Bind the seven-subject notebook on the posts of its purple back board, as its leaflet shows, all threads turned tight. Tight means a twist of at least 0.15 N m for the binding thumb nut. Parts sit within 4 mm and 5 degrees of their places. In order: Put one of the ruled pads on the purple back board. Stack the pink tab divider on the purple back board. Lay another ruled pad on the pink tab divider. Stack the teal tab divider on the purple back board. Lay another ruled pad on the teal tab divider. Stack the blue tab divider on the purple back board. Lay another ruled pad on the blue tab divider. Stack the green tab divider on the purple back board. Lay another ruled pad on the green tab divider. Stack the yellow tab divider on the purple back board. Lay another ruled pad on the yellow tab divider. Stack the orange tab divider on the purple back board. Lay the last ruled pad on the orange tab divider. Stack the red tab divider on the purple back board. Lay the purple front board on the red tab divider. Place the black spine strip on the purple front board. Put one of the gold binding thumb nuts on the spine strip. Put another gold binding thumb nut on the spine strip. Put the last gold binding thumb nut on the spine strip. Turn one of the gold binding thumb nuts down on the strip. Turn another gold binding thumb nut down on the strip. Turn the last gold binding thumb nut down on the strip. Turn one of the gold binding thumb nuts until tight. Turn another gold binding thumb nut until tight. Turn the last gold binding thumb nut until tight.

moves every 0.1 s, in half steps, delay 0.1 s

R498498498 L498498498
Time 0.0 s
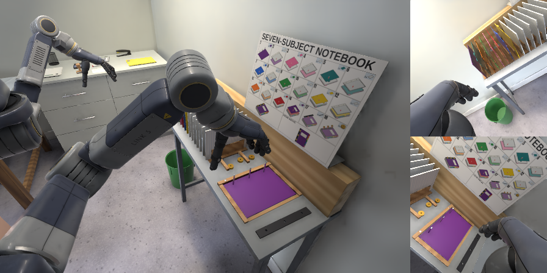C536 R517584336500600500584500554096t515488623i521606624m504606625r487607622l472604602e437580320 L389585455500600500416500446096t515512623i521394624m504394625r487393622l472396602e349588392

B500503494
B500511481
R500500498 B499517470
B499517470
L498500500 B500511482
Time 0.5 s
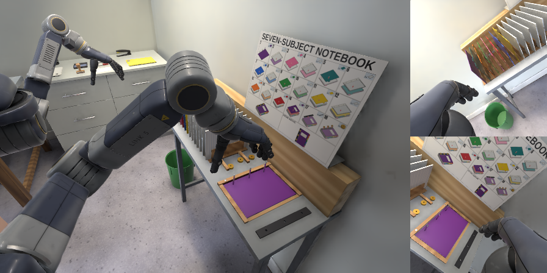C536 R517584333500600500588500547096t515488623i521606624m504606625r487607622l472604602e436580322 L398586461500600500412500453096t515512623i521394624m504394625r487393622l472396602e354588401

hold
hold
hold
hold
hold
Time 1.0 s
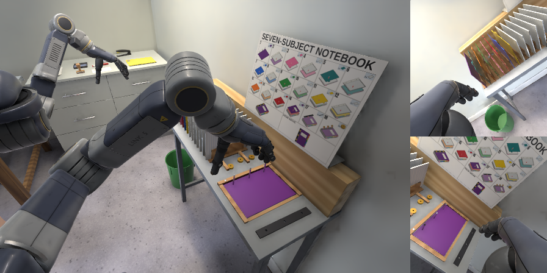C536 R517584331500600500589500546096t515488623i521606624m504606625r487607622l472604602e436580323 L400585461500600500411500454096t515512623i521394624m504394625r487393622l472396602e355588402

hold
hold
hold
R509488498 L511496486501498496500t500499500i500501500m500502500r500502500l500501501
R520472502502500502500 L524496475500494492500t500490501i500510501m500510500r500510500l500507504
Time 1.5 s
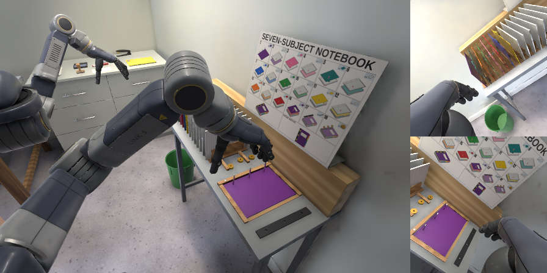C536 R518583332500600500588500547096t515488623i521606624m504606625r487607622l472604602e437579323 L401585461501600500412501453096t515512623i521395624m504394625r487394622l472396602e355589402

R534452506503500503500 L542494460497488487500t500489501i500513501m500512500r500512500l500508504
R549436509505502505500 L560492446496484481500t500485501i500514501m500512500r500512500l501508504
R567428511506502508500 L577490431496480474500t500487500i500512500m500512500r500512500l501509504
R579428512510504510500e583414488 L588490420494476472500t500488500i500511500m500512500r500512500l500508503e520554484
R579442512513504513500e581420479 L593490417495476470500t500488500i500510500m500512500r500512500l500510502e522550483
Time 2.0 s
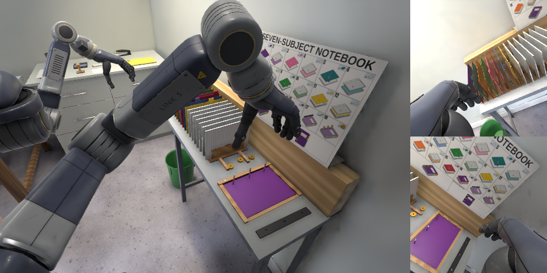C536 R531568336494600503589504546096t515488623i521606624m504606625r487607622l472604602e450566324 L417584448518598499421514440066t515494624i521414626m504411625r488411622l473408608e358598400

R571460512515504516500 L591490416495476470500t500488500i500512500m500512500r500512500l500513500
R555480511513504513500 L588492420493476470500t500490500i500512500m500512500r500512500l500511500
R537494506510504509500 L586492421493476468500t500491500i500513500m500512500r500512500l500510500
R516498502 L576494429493474466500t500491500i500513500m500512500r500512500l500512500
R502498498502500500500 L566498437494472464500t500490500i500506500m500511500r500510500l500511500e538546476
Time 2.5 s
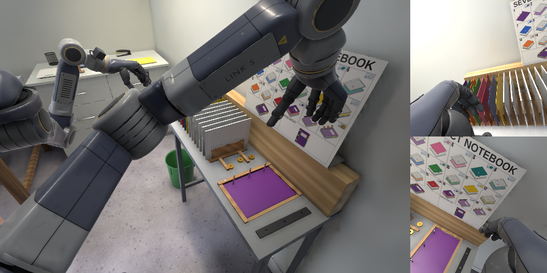C536 R546561340482597513590510543096t515488623i521606624m504606625r487607622l472604602e469551318 L446581425549587503447532421028t515477625i521434626m504432626r487432622l472428610e370614395

L553500446492470461500t500491500i500505500m500505500r500505500l500506500e537552465
L543500454493468459500t500496500m500503500r500503500l500505500
L538502459493466457500l500503500
L536502461493466457500t500496499i500504499m500503500
L535502463493466459500t500498500i500500499m500501500
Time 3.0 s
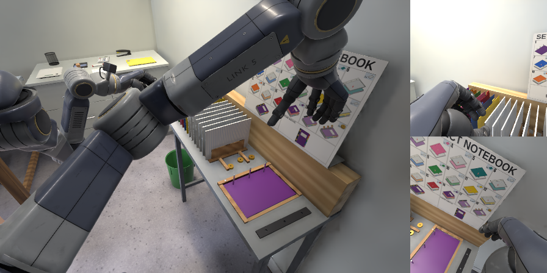C536 R546561340482597514590510543096t515488623i521606624m504606625r487607622l472604602e469551318 L460581414576563518489540409014t515469624i521440626m504439626r488438622l472437609e383630381

L533504464493466459500
L532504466493466459500
L532502466494468462500
L535504465494466462500
L537504463493464459500e530502493
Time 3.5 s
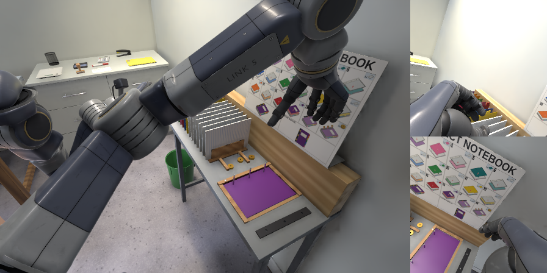C536 R546561340482597514590510543096t515488623i521606624m504606625r487607622l472604602e469551318 L469581406585537538527531409013t515467625i521439625m504440626r488438622l472437609e392639363

L537504463493464457500e545490527
L537502463495464458500e568482544
L537500465495468460500
R498498498 L531498470496472464500
L523498479496478472500e559484503
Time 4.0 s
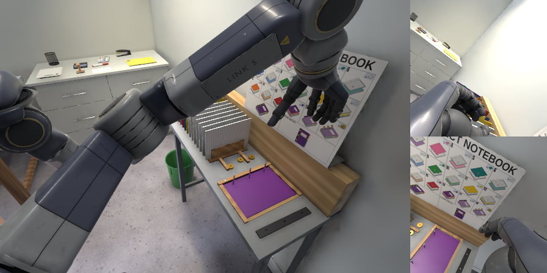C536 R546561340482597514590510543096t515488623i521606624m504606625r487607622l472604602e469551318 L480581397577507564563509423013t515467625i521439625m504440626r488438622l472437609e407636368

L514498485496486483500e539492490
L506500491498494491500
hold
hold
hold
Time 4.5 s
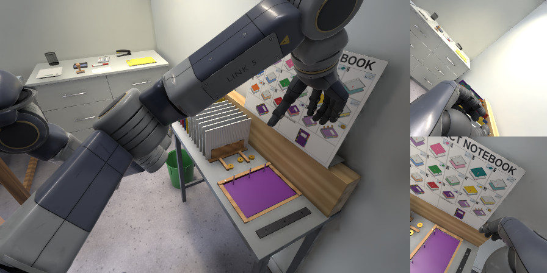C536 R546561340482597514590510543096t515488623i521606624m504606625r487607622l472604602e469551318 L483581395571500570570500429013t515467625i521439625m504440626r488438622l472437609e417633368

L498498498
hold
R497498495 L497496495
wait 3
R498500498 L498500498
R498506498e502506498 L498506498e502508500
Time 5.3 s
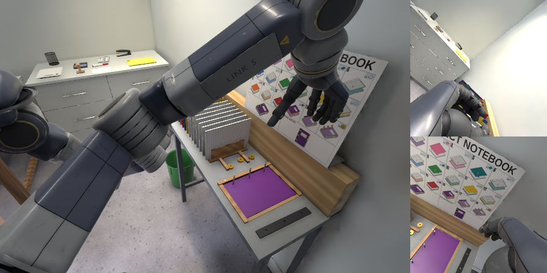C536 R546561339482597514590510543096t515488623i521606624m504606625r487607622l472604602e469551318 L483581395571500570570500429013t515467625i521439625m504440626r488438622l472437609e417633368

R498518498e502516498 L498518498e504518501
R498528500e502528498 L498528498e504530501
R498536500e502538498 L498536500e502538500
R498546498e502546500 L498546500e497544497
R498554498e502552502 L498554498e491546494
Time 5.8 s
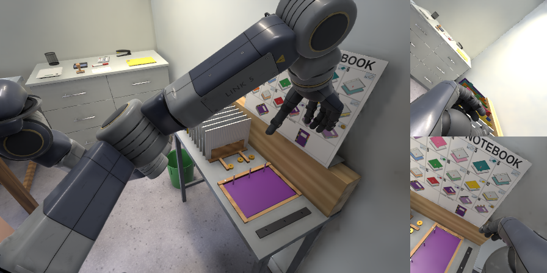C536 R546567340482597514590510543096t515488623i521606624m504606625r487607622l472604602e469557318 L483587395571500570570500429013t515467625i521439625m504440626r488438622l472437609e417640368

R498548498e502548500 L498548498e495544497
R498540498e502540498 L498540498e502540500
R498538498e502540498 L498538498e504540501
R498540498e504542499 L498540498e502540500
R498540498e504542499 L498540498e502540500
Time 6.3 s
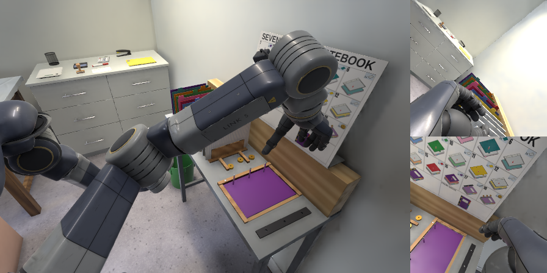C536 R546580340482597514590510543096t515488623i521606624m504606625r487607622l472604602e469570319 L483601395571500570570500429013t515467625i521439625m504440626r488438622l472437609e415652367

R498540498e502542498 L498540498e502540500
R498540498e502542498 L498540498e502540500
R498540498e502540498 L498540500e502540500
R498538498e502540498 L498538500e504540501
R498538498e502542498 L498540498e502540500
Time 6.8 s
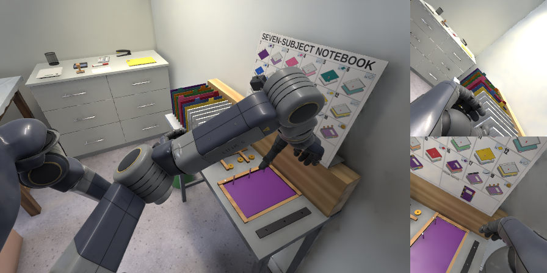C536 R546592339482597514590510543096t515488623i521606624m504606625r487607622l472604602e469581319 L483612395571500570570500429013t515467625i521439625m504440626r488438622l472437609e415664367

R498540498e502542498 L498540498e502540500
R498540498e502542498 L498540500e502540500
R498540498e502542498 L498538498e504540501
R498536498e502540498 L498536498e506538501
R498530498e505534497 L498530498e509536504
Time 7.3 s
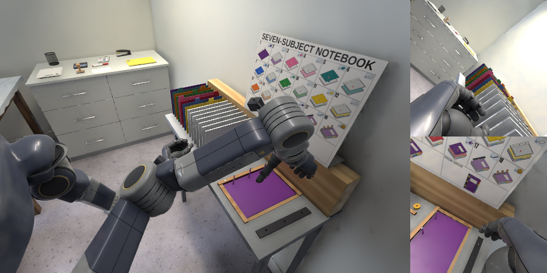C536 R546604339482597514590510543096t515488623i521606624m504606625r487607622l472604602e469593319 L483624395571500570570500429013t515467625i521439625m504440626r488438622l472437609e416676367

R498518498e505524497 L500520500e509526504
R498508500 Le505510503
L498500498
hold
hold
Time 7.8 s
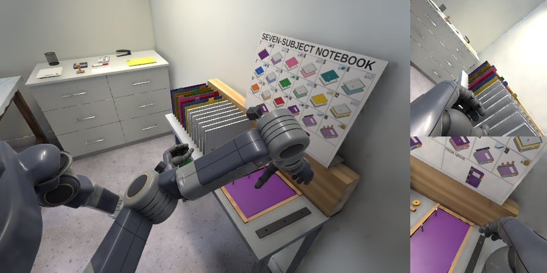C536 R546608340482597514590510543096t515488623i521606624m504606625r487607622l472604602e469598318 L483628395571500570570500429013t515467625i521439625m504440626r488438622l472437609e417681368

hold
R498500498 L509502506e504502493
L522502513e509502488
L533502516e515498487
L539500519e521494490
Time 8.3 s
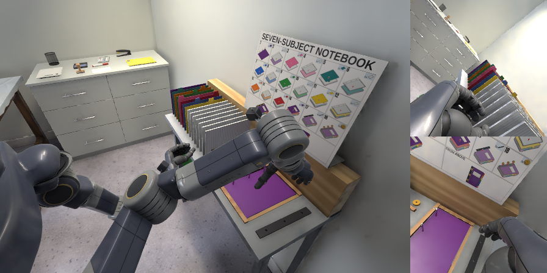C536 R546608340482597514590510543096t515488623i521606624m504606625r487607622l472604602e469598318 L485629396571500570570500429013t515467625i521439625m504440626r488438622l472437609e418681366

L540502521500500500500e523490499
L541502520
L535500516
L530498513500500500500
L524498510
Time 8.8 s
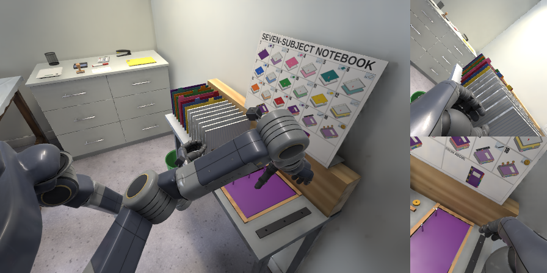C536 R546608340482597514590510543096t515488623i521606624m504606625r487607622l472604602e469598318 L496629402571500570570500429013t515467625i521439625m504440626r488438622l472437609e424679367

L519498508
L513500505
L510498502
hold
Lm500499500
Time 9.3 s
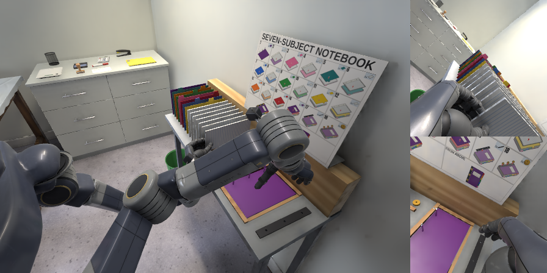C536 R546608340482597514590510543096t515488623i521606624m504606625r487607622l472604602e469598318 L502629405571500571571500429013t515467625i521439625m504440625r488438622l472437609e427677368

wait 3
L498500500
hold
Lm500498500
hold
hold
Lt500494500i500503501m500503501r500505500l500506500
hold
Lt500494500i500505500m500504500r500506500l500506500
Lt500495500i500507500m500506500r500506500l500501500
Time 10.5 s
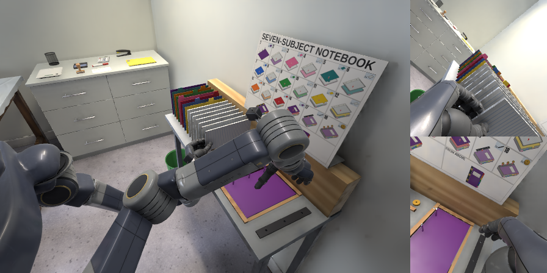C536 R546608340482597514590510543096t515488623i521606624m504606625r487607622l472604602e469598318 L502629405571500571571500429006t515463625i521441626m504442626r487443622l472441610e427677368

Lt500499500i500506500r500506500
Li500506500m500505500r500500499
L500500498t501481493i499508496m500503497r501505498l501502499
Lt504465483i499515492m500506495r501506497l501503499
Lt506455473i498521488m501510493
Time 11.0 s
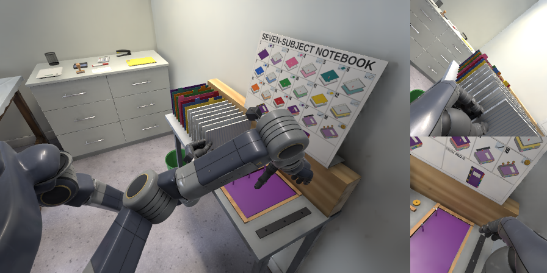C536 R546608340482597514590510543096t515488623i521606624m504606625r487607622l472604602e469598318 L502630405571500570570500429000t515460625i521446626m504446625r487445622l473443609e427677368

Lt506458475m501511494r501507497
L496490499r501508496
L494478501t505460476m500512494
L492454498500500498500
L489428495502502498500
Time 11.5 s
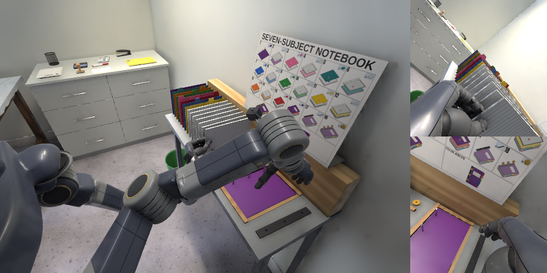C536 R546609340482597514590510543096t515488623i521606624m504606625r487607622l472604602e469598318 L502625405571501570570501429000t515459624i521446625m504446625r487446622l473443609e429675369

L490410491506508501500
L493402484512512503500t507460476m501511494r501506498l500503499e531466526
L502416472521514507500e523472526
L511440459530512511500i498524487m501510495r501503499
L520468447538506515500
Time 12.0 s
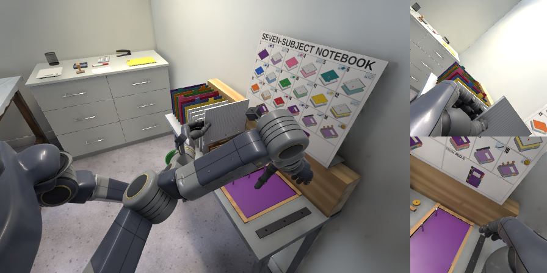C536 R546608340482597514590510543096t515488623i521606624m504606625r487607622l472604602e469598318 L502603399579496562561517423000t516459624i521445626m504447624r488449621l473445608e435668375

L529492437545500517500
L534512434549498517500
L531524437550498515500
L527532443548498515500e473510510
L527536447548498515500
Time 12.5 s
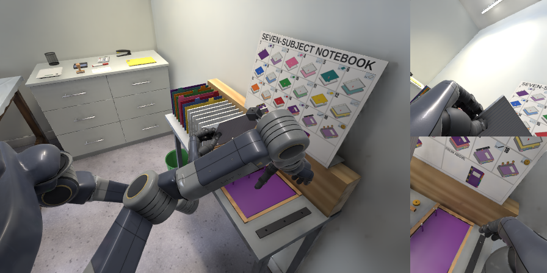C536 R546608339482597514590510543096t515488623i521606624m504606625r487607622l472604602e469598318 L510605384579484559556555439000t516458624i520445626m504447624r488449620l473445608e432671375

L526540449550498515500
L526542449549496517500
L526540450547496517500t504461476i499525487m501509496r500501500
L526538450547498517500
L524540450547498517500
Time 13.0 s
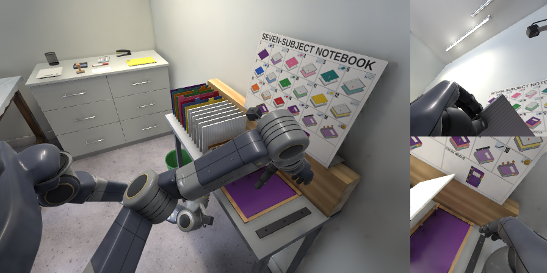C536 R546608340482597514590510543096t515488623i521606624m504606625r487607622l472604602e469598318 L518616370581473551545585474000t516458624i521444626m504447624r488449621l473445608e426673378

L524540448548496515500
L526538449544498514500t504462477i498526486r500503499
L523536452538498513500
L520528459528498511500
L513520468517500506500
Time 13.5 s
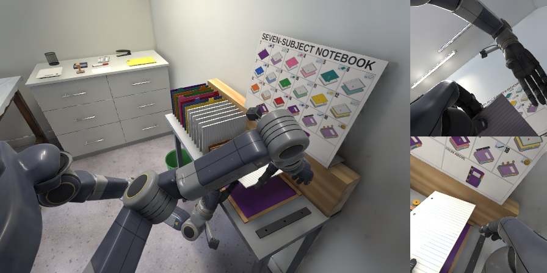C536 R546608340482597514590510543096t515488623i521606624m504606625r487607622l472604602e469598318 L526628355585466541531594514000t517458624i522444626m504446625r487448622l473445608e425671381

L507512479510500502500
hold
L498498498
Lt503462477m500511494r501504498
hold
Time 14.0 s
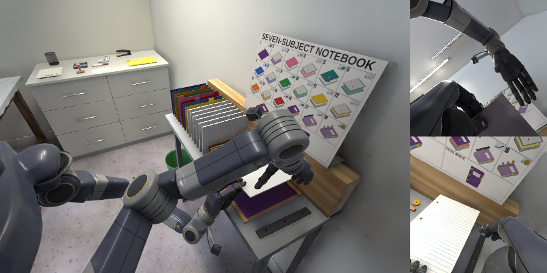C536 R546608340482597514590510543096t515488623i521606624m504606625r487607622l472604602e469598318 L527630353585466540530594518000t517458624i522444626m504446625r487448622l473445608e426670381

L498502500
L500512500
L500522500502500502500
L498530500
L498530502502500502500t502462478i497527486
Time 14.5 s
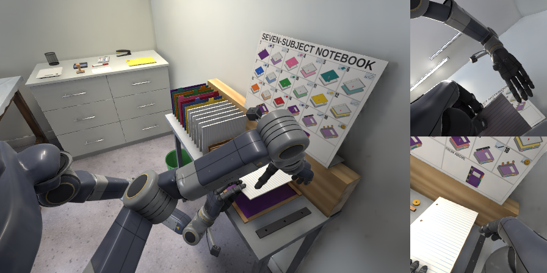C536 R546608340482597514590510543096t515488623i521606624m504606625r487607622l472604602e469598318 L527634353586467539528594518000t516458624i522444626m502447624r488448621l473445608e425671380

L498524502501498504500
L500518502499498506500
L500512500497500505500
L498506498
L498500498500500502500
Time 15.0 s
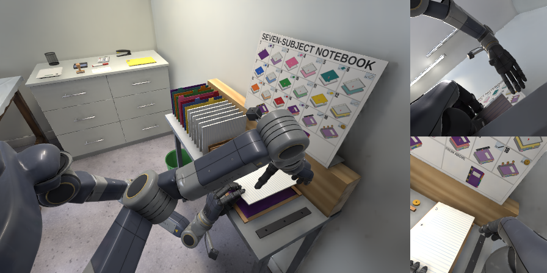C536 R546608339482597514590510543096t515488623i521606624m504606625r487607622l472604602e469598318 L527639353587471540524596517000t516458624i522444626m502447624r488448621l473445608e424673379

hold
L498498500
hold
L498500500498500500500
L498502500495500503500
L496504499490502506500t501463478m503512494r500503499
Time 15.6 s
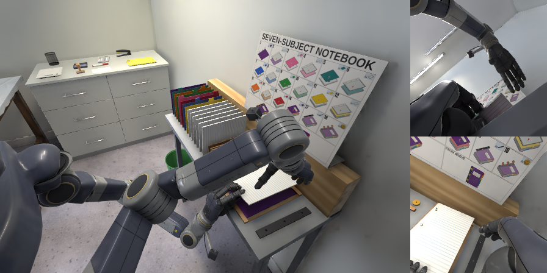C536 R546608339482597514590510543096t515488623i521606624m504606625r487607622l472604602e469598318 L527640353587473541523596515000t516458624i522444626m502447624r488448621l473445608e423673379

L496506499486502509500
L496506499486502509500
L496506499488502508500m500511494r501504498
L498504500493500505500
L498502498498500502500
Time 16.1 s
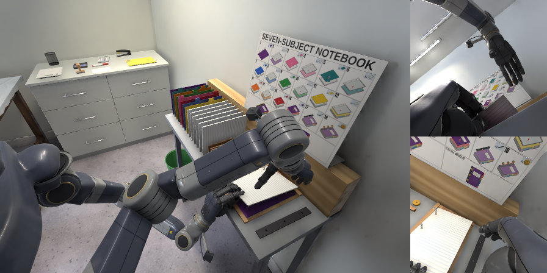C536 R546608339482597514590510543096t515488623i521606624m504606625r487607622l472604602e469598318 L527642353590485541515599503000t516458624i522444626m504446625r487448622l473445608e420675377

hold
hold
L498502498493502503500t499469483i498522489m502510494r500503499
L498506498486502507500t497476489i498519492m502508496l500499501
L498508498479504510500t496480491i499516493m502506497r500502499
L500508498474506515500t496483493i500514494m501505497
